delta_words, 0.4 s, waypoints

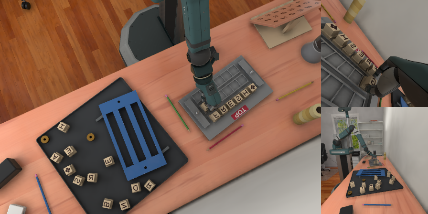R 177 1040 272, -8 99 -14, 51 -8 -86, 13, tips 16 26 125, 15 64 126, 7 44 70. Base. Camera 1849, 0 97 24, 100 0 0

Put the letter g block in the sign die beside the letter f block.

R right 2 down 6 near 2 tipaway 3 ccw 1 tipleft 2 close 13t500503500i500496499m500500500 B500500500
